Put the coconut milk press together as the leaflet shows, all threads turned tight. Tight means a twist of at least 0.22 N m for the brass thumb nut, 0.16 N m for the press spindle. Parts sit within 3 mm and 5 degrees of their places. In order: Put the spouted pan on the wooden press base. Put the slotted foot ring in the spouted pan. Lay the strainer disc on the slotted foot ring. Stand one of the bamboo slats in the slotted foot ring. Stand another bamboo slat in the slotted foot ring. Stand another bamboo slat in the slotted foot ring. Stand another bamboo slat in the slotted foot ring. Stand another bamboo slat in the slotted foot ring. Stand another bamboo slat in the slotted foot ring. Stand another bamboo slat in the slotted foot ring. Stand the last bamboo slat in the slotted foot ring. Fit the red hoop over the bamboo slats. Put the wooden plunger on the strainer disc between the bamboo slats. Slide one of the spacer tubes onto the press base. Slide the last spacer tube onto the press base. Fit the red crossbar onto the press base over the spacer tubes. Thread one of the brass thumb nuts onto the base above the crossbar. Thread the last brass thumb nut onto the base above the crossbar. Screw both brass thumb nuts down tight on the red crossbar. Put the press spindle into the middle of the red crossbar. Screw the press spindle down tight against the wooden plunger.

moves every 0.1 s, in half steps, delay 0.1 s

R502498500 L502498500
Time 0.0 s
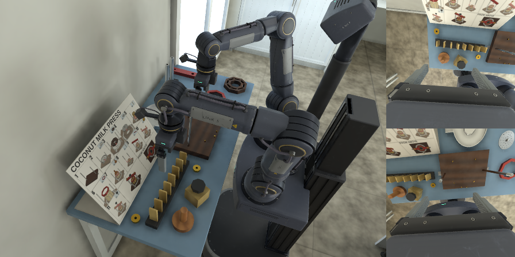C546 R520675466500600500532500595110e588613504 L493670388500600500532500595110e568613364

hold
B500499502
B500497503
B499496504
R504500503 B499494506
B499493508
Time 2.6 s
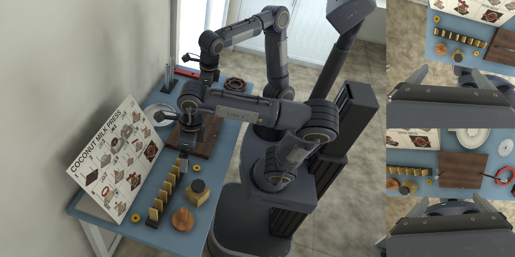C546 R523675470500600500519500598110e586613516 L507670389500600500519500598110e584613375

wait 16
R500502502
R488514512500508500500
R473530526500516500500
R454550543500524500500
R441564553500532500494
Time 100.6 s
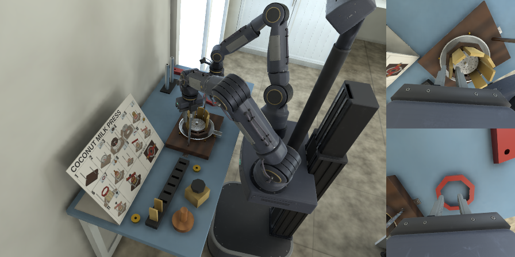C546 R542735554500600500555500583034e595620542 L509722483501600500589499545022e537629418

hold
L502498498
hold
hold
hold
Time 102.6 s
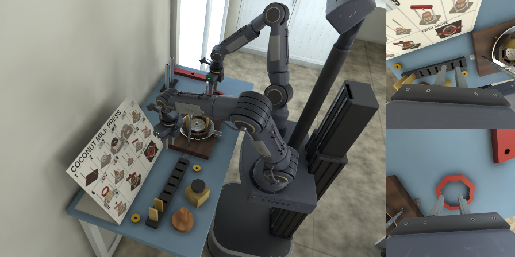C546 R542735554500600500555500583034e595620542 L489712430500600500564500577022e547622388

L493522369500474500500
L493522371500476500500
L492520379500476500500
L489518385498478500503
L488514413498482500500
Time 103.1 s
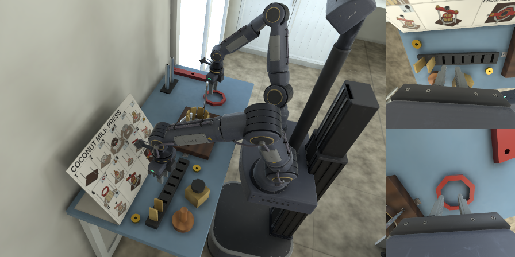C546 R542735554500600500555500583034e595620542 L486718395500600501544499590022e553622378

L492510440500488502500
L497504469500494502500
hold
hold
hold
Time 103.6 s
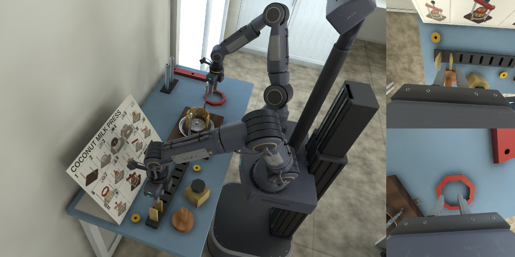C546 R542735554500600500555500583034e595620542 L484721381500600500535500594025e552623375

hold
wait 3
L502498502
hold
hold
hold
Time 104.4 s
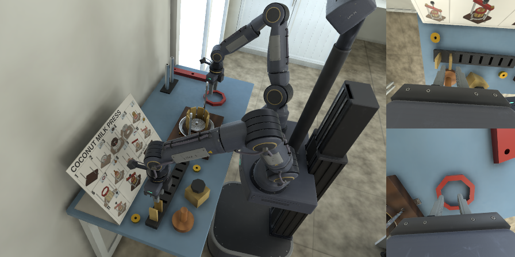C546 R542735554500600500555500583034e595620542 L484721381500600500535500594025e552623375

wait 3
L500518498
L498536498
L500544498498500498500
L500536500
L502520500
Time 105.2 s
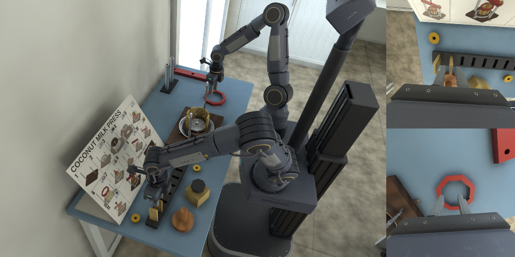C546 R542735554500600500555500583034e595620542 L483728381501600500535500594025e548625375

hold
hold
L502498500500500500475
hold
hold
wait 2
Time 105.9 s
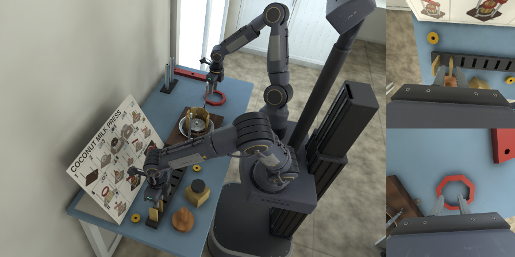C546 R542735554500600500555500583034e595620542 L483730381501600499535500594025e547626375

hold
hold
hold
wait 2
L502478500
L504458503
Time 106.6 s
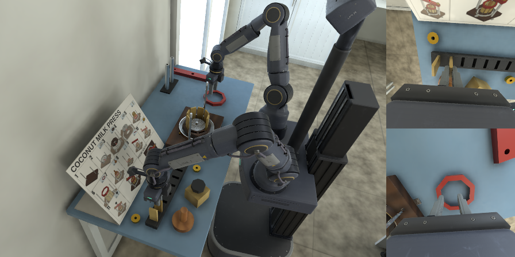C546 R542735554500600500555500583034e595620542 L483728381501600499535500594007e548626375

L510454516502496502500
L517462531500492500500
L531466558500486500500
L543470580500480500500
L557470595500476500500
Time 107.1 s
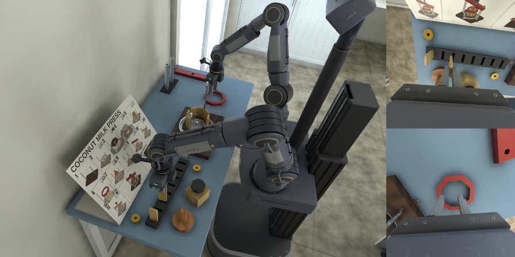C546 R542735554500600500555500583034e595620542 L488719391500600500527500596007e554621377

L563468600500474500500
L565468598502474500500
L567470600502474500500
L567470598500472500500
L566468602500472500500
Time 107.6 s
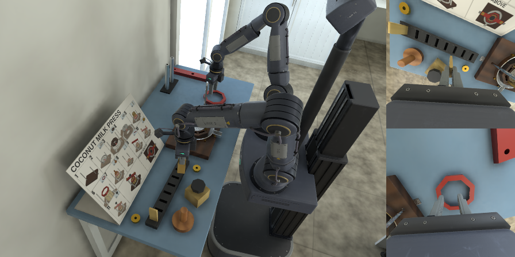C546 R542735554500600500555500583034e595620542 L505711418500600500503500600007e564615381

L562470602502474500500
L558470605502472498500
L551470608502472498500
L543468608502474500500e475500538
L534468611502474500500
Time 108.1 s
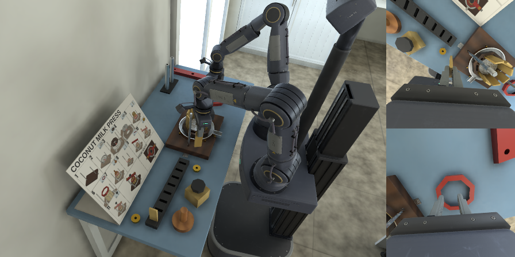C546 R542735554500600500555500583034e595620542 L521703446500600500478500598007e566613388

L524470613502472500500
L515474606500474500500
L506482588500480500500
L502502561502486500500
L502524537502492500500
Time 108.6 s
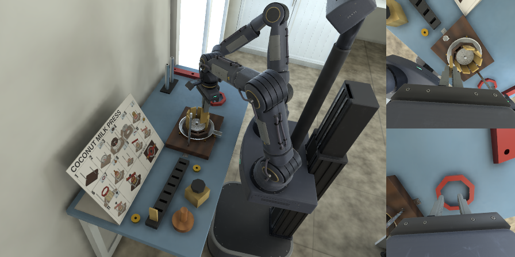C546 R542735554500600500555500583034e595620542 L525697475500600500456500590007e557615407

L501550516502496500500
L499568504
L500566498
L501552496
L501528496
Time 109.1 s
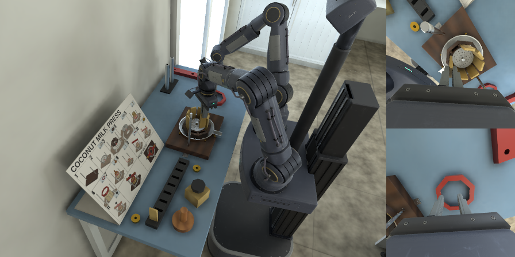C546 R542735554500600500555500583034e595620542 L525711478500600500455500589007e553618412

hold
hold
L502498498
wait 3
L503498496
hold
hold
L500500498
hold
hold
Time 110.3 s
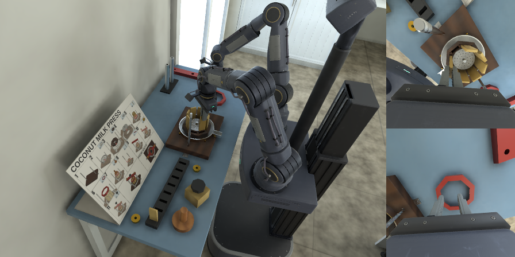C546 R542735554500600500555500583034e595620542 L525714477500600500455500589007e552618413

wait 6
L503500496
L503506496
L500510498
L500510498498500500500
L500510498
L500510498
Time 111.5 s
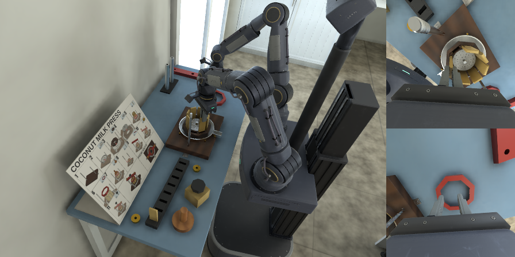C546 R542735554500600500555500583034e595620542 L525716477500600500455500589007e552619414

L502510498
L502510498
L500510498
L500510498
L500512498
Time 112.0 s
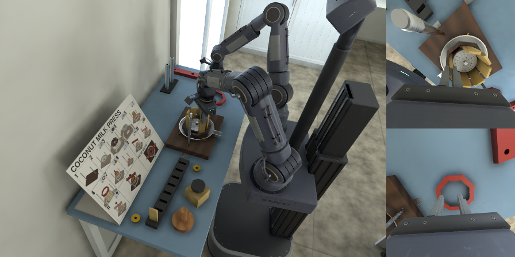C546 R542735554500600500555500583034e595620542 L525719477500600500455500589007e551619415

L500510498500502502500
L500510498
L500508498
hold
hold
